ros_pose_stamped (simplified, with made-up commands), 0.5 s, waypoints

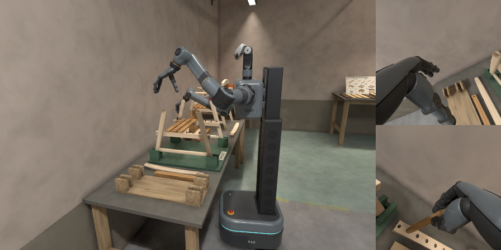R 607 -441 246, 0 0 -100, 98 -18 0, 7, tips 16 33 123, 24 57 124, 6 57 125, -13 51 121. L 530 294 549, 0 0 -100, -100 0 0, 96, tips 17 13 122, 29 -106 123, 6 -107 125, -18 -107 121. Base. Camera 201 1553 703, 16 -95 -27, -99 -16 -4
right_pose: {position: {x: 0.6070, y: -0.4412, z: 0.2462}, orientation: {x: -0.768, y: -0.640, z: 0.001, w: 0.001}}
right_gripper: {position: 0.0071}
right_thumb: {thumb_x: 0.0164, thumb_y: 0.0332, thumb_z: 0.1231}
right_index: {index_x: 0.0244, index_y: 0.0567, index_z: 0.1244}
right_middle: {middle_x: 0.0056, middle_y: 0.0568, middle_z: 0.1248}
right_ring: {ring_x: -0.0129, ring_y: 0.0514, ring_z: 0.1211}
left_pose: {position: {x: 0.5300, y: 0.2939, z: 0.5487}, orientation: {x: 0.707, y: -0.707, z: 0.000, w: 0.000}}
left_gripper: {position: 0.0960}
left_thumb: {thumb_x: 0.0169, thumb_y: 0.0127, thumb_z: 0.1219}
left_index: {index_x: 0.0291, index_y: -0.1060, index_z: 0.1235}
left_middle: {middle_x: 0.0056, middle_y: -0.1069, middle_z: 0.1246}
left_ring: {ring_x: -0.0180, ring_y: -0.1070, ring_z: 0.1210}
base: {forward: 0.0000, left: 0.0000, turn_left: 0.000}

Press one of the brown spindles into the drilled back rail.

right_pose: {position: {x: 0.6077, y: -0.4404, z: 0.2404}, orientation: {x: -0.768, y: -0.640, z: -0.005, w: -0.010}}
right_gripper: {position: 0.0000}
right_thumb: {thumb_x: 0.0194, thumb_y: 0.0496, thumb_z: 0.1179}
right_index: {index_x: 0.0234, index_y: 0.0468, index_z: 0.1205}
right_middle: {middle_x: 0.0056, middle_y: 0.0492, middle_z: 0.1210}
right_ring: {ring_x: -0.0131, ring_y: 0.0513, ring_z: 0.1212}
left_pose: {position: {x: 0.5304, y: 0.2939, z: 0.5485}, orientation: {x: 0.707, y: -0.707, z: 0.000, w: 0.000}}
